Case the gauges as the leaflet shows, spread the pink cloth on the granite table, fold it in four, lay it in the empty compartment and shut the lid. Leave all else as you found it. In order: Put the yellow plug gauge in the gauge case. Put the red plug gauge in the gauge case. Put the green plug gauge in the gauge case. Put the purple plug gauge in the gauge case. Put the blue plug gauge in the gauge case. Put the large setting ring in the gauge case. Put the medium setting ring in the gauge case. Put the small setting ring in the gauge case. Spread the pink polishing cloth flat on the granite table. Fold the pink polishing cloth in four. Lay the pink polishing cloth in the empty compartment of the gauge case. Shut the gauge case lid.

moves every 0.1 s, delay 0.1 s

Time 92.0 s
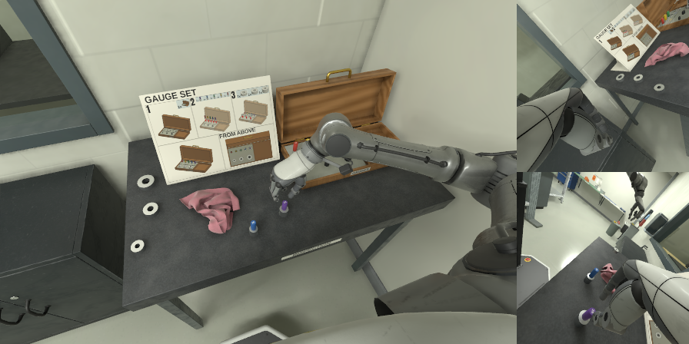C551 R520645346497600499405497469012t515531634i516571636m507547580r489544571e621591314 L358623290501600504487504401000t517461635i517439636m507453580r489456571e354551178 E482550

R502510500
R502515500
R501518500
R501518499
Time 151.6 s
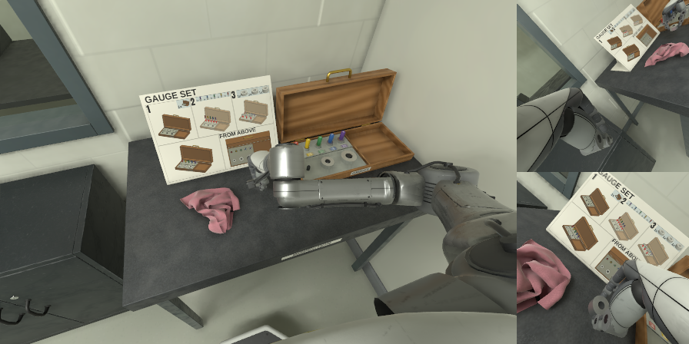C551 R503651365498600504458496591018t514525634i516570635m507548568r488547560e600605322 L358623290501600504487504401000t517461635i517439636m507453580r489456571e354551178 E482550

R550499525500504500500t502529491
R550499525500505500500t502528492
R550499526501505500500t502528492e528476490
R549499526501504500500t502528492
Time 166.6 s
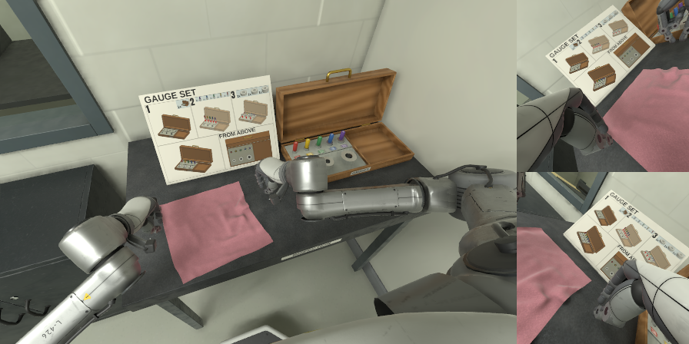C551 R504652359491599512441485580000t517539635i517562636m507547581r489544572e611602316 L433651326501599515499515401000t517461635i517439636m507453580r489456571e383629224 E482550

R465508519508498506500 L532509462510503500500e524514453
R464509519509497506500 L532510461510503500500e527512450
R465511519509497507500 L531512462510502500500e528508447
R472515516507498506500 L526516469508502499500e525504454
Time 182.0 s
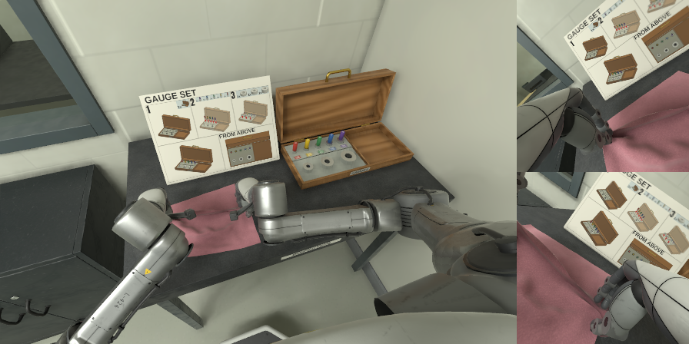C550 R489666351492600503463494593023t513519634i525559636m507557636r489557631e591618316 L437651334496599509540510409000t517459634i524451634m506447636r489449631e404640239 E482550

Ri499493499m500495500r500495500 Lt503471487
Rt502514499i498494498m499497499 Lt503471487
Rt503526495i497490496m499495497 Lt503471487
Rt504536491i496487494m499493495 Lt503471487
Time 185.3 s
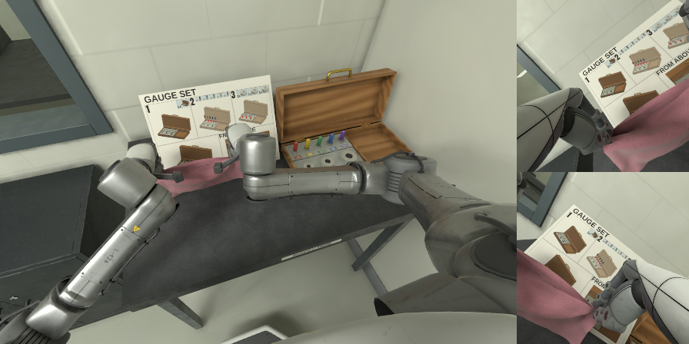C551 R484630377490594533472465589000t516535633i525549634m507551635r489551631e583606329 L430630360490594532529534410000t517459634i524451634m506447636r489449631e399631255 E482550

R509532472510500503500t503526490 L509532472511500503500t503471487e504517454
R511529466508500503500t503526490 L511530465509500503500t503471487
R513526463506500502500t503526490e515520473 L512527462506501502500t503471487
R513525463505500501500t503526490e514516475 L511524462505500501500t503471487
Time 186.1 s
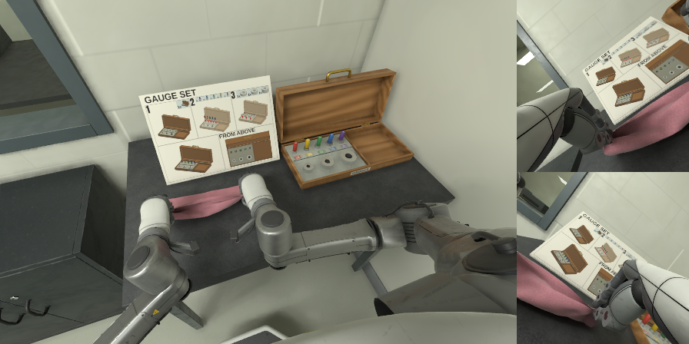C551 R491652353484584552475445580000t516535633i525548634m507551635r489551631e594623308 L437652337484584552525554420000t517459634i524451634m506447636r489449631e403642219 E482550

R509524473501500501500t503526490e508509480 L508525473502500500500t503471487
R508521476501500500500t503526490 L507522476502500500500t503471487
R507515481501500500500t503526490 L506515480t503471487
R505510485t503526490i496488494 L504510484t503472488
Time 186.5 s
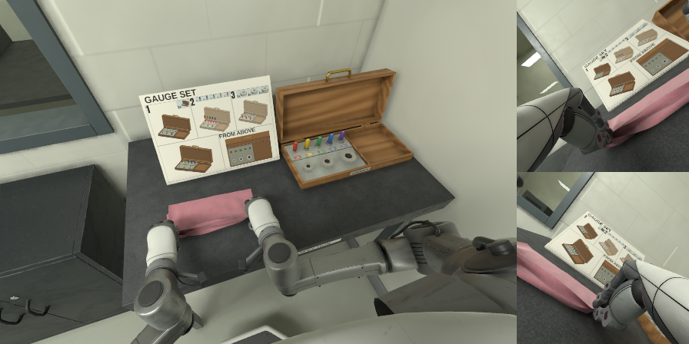C550 R495663342483582555476443578000t516535633i525548634m507551635r489551631e597628299 L440663325483582555525557422000t517459634i524451634m506447636r489449631e406642205 E482550

R503504491t501518494i498496498m499500498r500506501 L503504490t502481492i499504498m500503497r500495501
R502502495t500503499i501513502m499513500r500516501 Lt499500498i502487503m500489500r500484501
R501500498t498491501i501521501m499519500r500519500 L500500498t498512500i501480501m500481499r500481500
R501498498t498487502i501521501m500516500r500513499 L500498498t497516501i501476501r500486500
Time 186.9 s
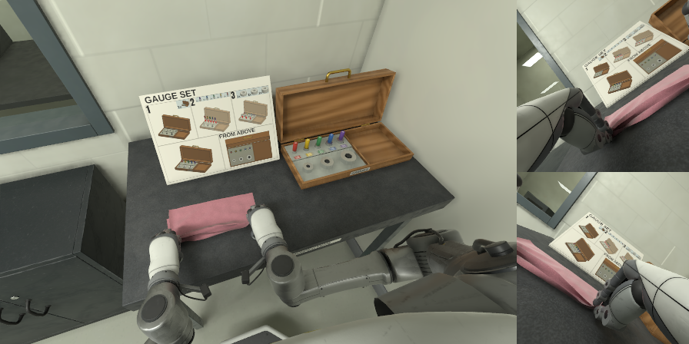C550 R497665338483582555476442578000t517539632i525554635m507555635r489557632e598629296 L442665321483582555525557422000t517458634i524449635m506445635r489443632e407642201 E482550

Rt498486502i500515500m500512500r500509499 L501497497i499489498m500488500r500491499
R501499497t498487502i499505500r500505500 Lt498514501i500492499r500495500
R501499497t498487502m500503500 L500499497t498513501
R501499498t498487502 L500499497t498514502
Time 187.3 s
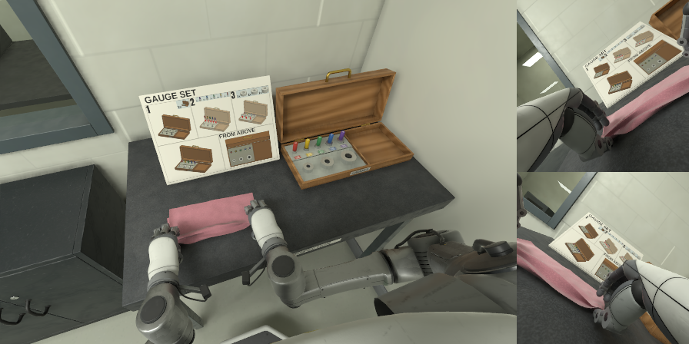C550 R497664337483582555476442578024t516534633i525574636m506573635r489573631e599629295 L442664320483582555525557422022t516466633i524429635m506427635r489427631e407642201 E482550

R500499498t498487502 L500499498t498513502
R500499497t498487501 L501499498t498513502
R501499497t498488501 L501499497
R502499496t498488501 L500499496
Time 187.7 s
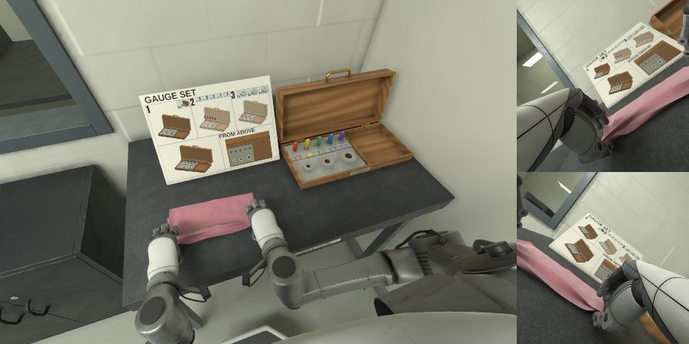C550 R497663337483582555476442578029t515529634i525574636m506574635r489574631e599629295 L442663320483582555525557422028t515471633i525426635m506426635r489426631e407642200 E482550

R507497492e506497499 L499498490t498511502e495497494
R513494488t498488501i500503500m500502500r500503500e511495497 L497496484500501501500t498513501i500497501m500497500r500497500e491494489
R519487490496502499500t498486500i500506499m500506500r500507500e516492496 L494492482497504501500t497516500i500494500m500494500r500494500e482490488
R524480496492504498500t498488500i500507500m500507500r500508500e517489499 L491489484494508501500t497517499i500491500m500491500r500491500
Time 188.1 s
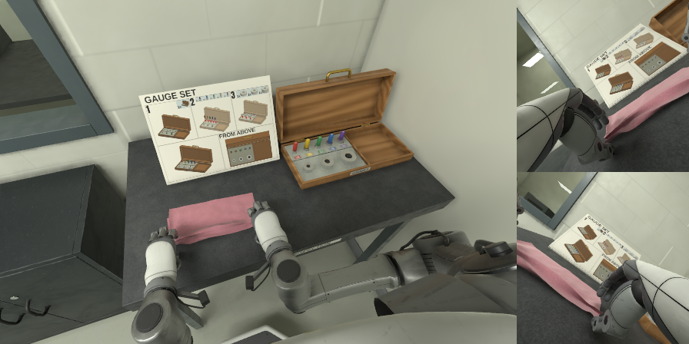C551 R500662334483582555476443578038t514521634i525574636m506574635r489575631e602628294 L442662316483582555524557422035t514477635i525426635m506425635r489425632e405640197 E482550

R528474507488506497500t500501500e518484506 L488487490492512501500i500489500m500490500r500489500
R530472516484508497500t501507500e517479512 L487486495491514501500t500503499i500489500m500489500r500489500
R531473523483508497500e517475517 L487486499491514502500t500497500i500492500
R533475526483508496500t501505500e517471520 L489487500491514502500
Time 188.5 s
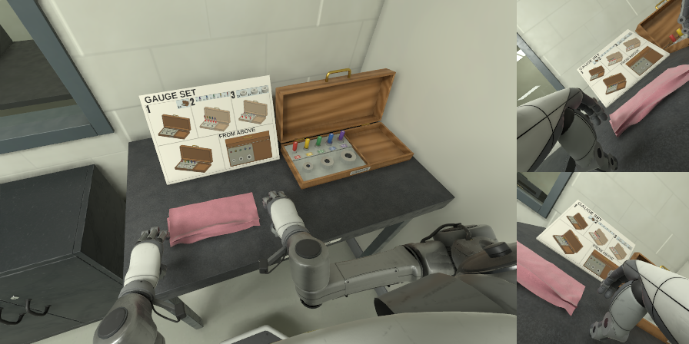C550 R512652336490591540482459589050t513515635i525581636m507581635r489582632e610621296 L437657311490588547509548413063t511493634i525413635m506414636r488413632e390632197 E482550

R534477527483509496500e517467521 L492489502490515501500
R533478526484508496500e516464521 L494490505490515501500
R526482522487507497500e513469517 L496491509491514502500
R519486516491505498500 L497492512491514502500
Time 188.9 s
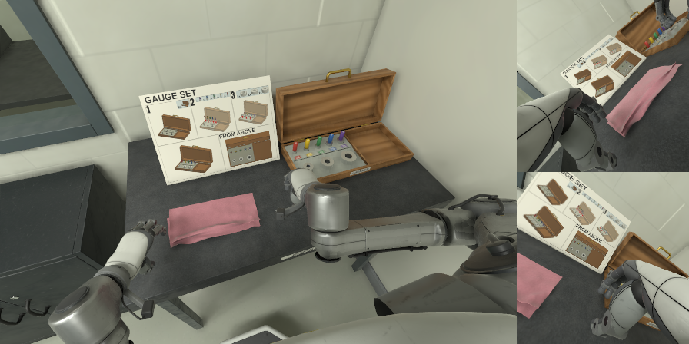C550 R527643346497599516491484598046t513520634i525581636m507581635r489583632e618606304 L434653312497593536488535407064t512489634i525409635m506410635r488409632e371618207 E482550

R511491508496503498500 L498493514490514501500
R504496501499501499500 L500494516490515501500
L501494517490515501500
L502494518490514501500
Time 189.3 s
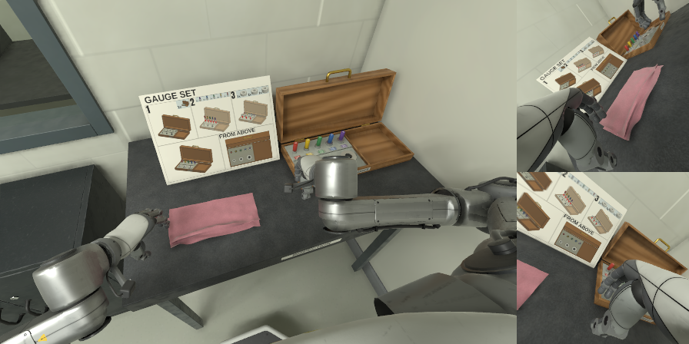C551 R532639350500600507496493600045t513520634i525581636m507581635r489583632e621600307 L433651318501598522467521408064t512489634i525409635m506409635r488409632e360604223 E482550

L502495519490514501500
L502495518491514501500
L501495516492513501500
L501495513493510501500
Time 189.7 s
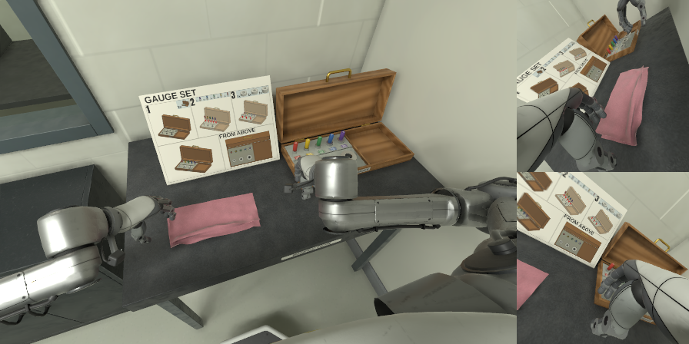C551 R532640350500600507496493600045t513520634i525581636m507581635r489583631e621600307 L434649325501600507447507415064t512489634i525409635m506409635r488409632e355589241 E482550

L501496507496505501500
L501498502499502500500
hold
hold
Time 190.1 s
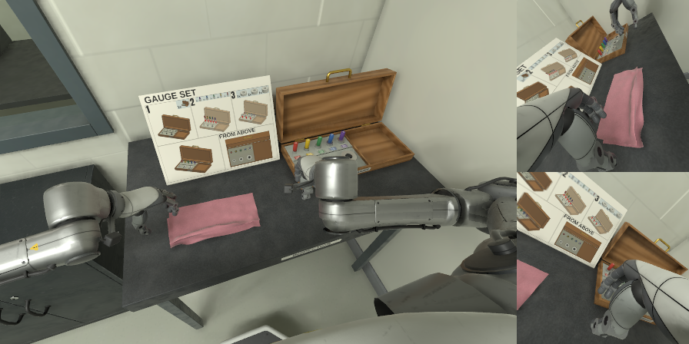C551 R532640350500600507496493600045t513520634i525581636m507581635r489583631e621600306 L434648328500600500439501421064t512489634i525409635m506409635r488409632e355582249 E482550

L508503502500504499500t501497500i500502500m500502500r500502500
L518506506499510499500t501494500i500505500m500505500r500505500
L525508509499514499500i500505500m500505500
L528509510499516499500t501495500i500505500m500505500r500505500
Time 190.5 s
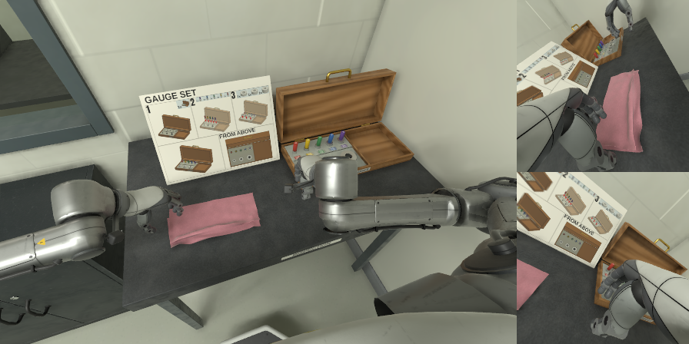C551 R532639350500600507496493600045t513520634i525581636m507581635r489583631e621600307 L438650330501600500433501426060t512487634i525411635m506411636r488411632e356582254 E482550

L529510510499517499500t500494500m500502500
L529510510499517498500t500501500i500501500m500501500r500501500
L529510510499517498500t500498500i500502500m500502500
L529509511499517498500t500501500i500501500m500501500
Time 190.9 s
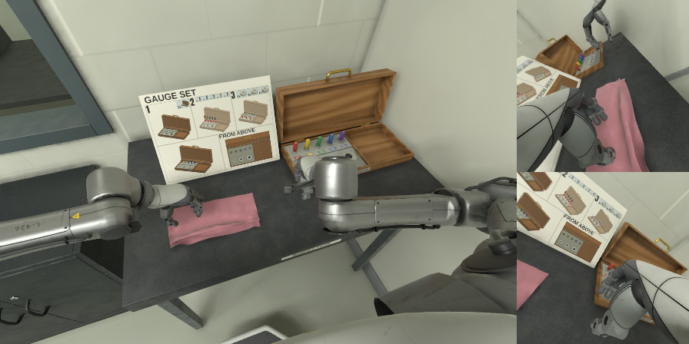C551 R532640350500600507496493600045t513520634i525581636m507581635r489583632e621600307 L451655334503600497416501445049t513481634i525416635m506416636r489416632e363581268 E482550

L529509511499517498500
L529510510499516498500
L523512507499513499500
L514514504499508500500
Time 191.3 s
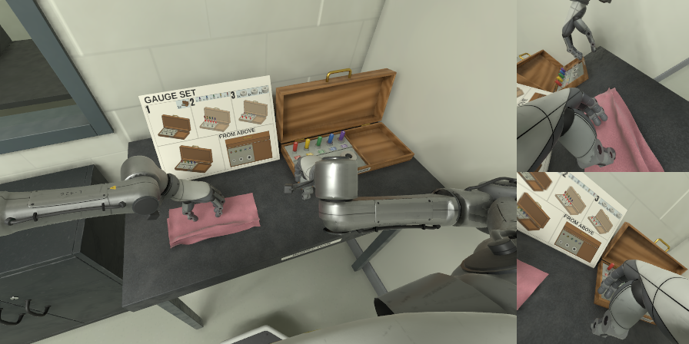C551 R532640350500600507496493600045t513520634i525581636m507581635r489583631e621600306 L464660339505600494405503468049t513482634i525417635m506417635r489415632e374578284 E482550

L507514501500504500500e513506510
L502513499t500498500i500502500m500502500r500502500
L499508499t501495500i500505500m500505500r500505500
Lt501495500m500505500r500505500
